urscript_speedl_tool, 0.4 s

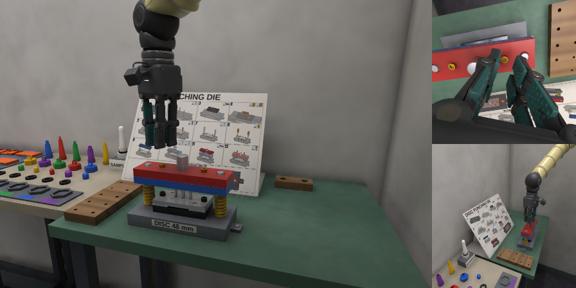R -117 125 553, -1 100 -1, -72 0 69, 20. Base. Camera 1114, 0 24 97, 100 0 0

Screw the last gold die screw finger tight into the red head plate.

speedl(in_tool([-0.011, -0.029, -0.107, 0.01, -0.03, 1.27]), a=5)
rq_move(76)
set_base([0.000, 0.000, 0.000])
